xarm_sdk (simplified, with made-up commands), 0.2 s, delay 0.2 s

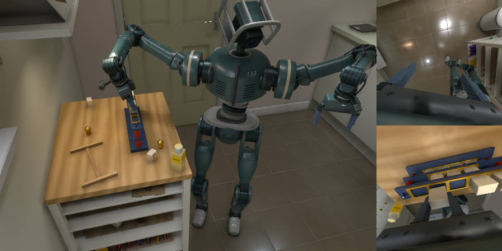R 281 -433 1161, -15 27 -95, -88 -47 0, 39. L 309 382 1209, 0 0 -100, 0 -100 0, 110. Base. Camera 1250 3 1845, -78 -15 -61, -20 98 2
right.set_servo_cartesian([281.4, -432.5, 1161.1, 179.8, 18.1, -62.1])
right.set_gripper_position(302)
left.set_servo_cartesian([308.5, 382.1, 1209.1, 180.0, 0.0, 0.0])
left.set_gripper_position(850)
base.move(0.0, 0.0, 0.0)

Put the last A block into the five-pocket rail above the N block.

right.set_servo_cartesian([281.5, -433.8, 1152.1, 180.0, 17.4, -63.5])
right.set_gripper_position(1)
base.move(0.0, -0.1, 0.0)
